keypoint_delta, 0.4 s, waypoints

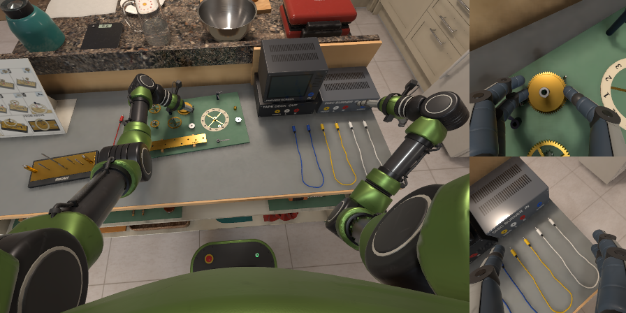R 501 620 475, 28 84 47, 86 0 -51, 126, tips 0 -75 146, 12 74 147, -12 74 147. L -224 792 642, 17 85 50, 89 9 -44, 53, tips 0 32 147, 12 -42 146, -12 -34 149. Base. Camera 822, 0 90 44, 100 0 0

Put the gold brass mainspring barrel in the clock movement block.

R500500500 L499487500487499507514501494t500489498i500500500m500513498 B500500500
